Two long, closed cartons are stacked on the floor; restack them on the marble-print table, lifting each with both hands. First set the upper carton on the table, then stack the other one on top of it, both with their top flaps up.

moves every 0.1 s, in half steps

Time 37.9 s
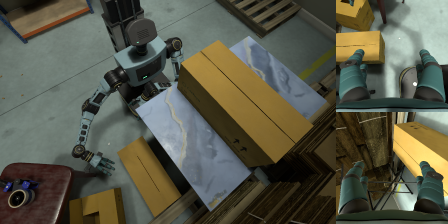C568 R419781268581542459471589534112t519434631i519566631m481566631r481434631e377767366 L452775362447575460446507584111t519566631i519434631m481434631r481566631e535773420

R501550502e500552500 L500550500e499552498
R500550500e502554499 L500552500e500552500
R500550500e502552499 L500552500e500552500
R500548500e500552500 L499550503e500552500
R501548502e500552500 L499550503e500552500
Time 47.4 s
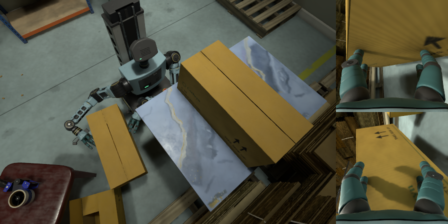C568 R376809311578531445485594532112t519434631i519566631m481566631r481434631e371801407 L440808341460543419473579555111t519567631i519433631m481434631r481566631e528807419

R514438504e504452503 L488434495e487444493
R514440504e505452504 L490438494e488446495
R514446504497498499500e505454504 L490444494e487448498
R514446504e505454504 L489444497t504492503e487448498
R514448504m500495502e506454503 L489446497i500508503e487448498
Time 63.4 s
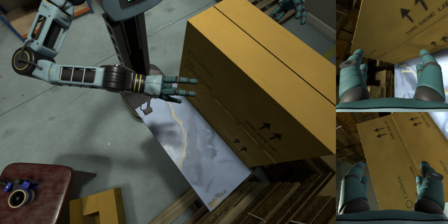C568 R518621316597524494479594528112t519434631i519566631m481566632r481434631e391619341 L620620394465537414463579549111t519566631i519434631m481434631r481566631e580610490

L499500507500502500500
hold
hold
hold
hold
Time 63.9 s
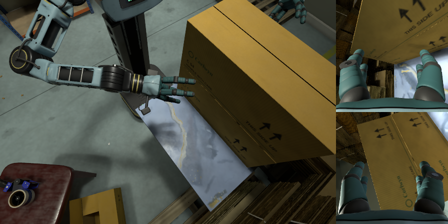C568 R516621316597523494479594528112t519434631i519566631m481566632r481434631e390619341 L620620395464536414463579549111t519566631i519434631m481434631r481566631e580610490

hold
hold
hold
hold
hold
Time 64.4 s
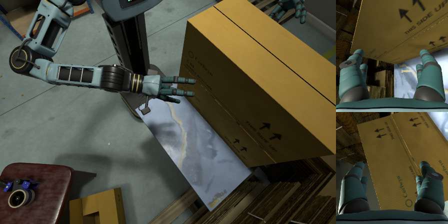C568 R516621316597523494479594528112t519434631i519566631m481566632r481434631e390619341 L620620395464537414463579549111t519566631i519434631m481434631r481566631e580610490

done
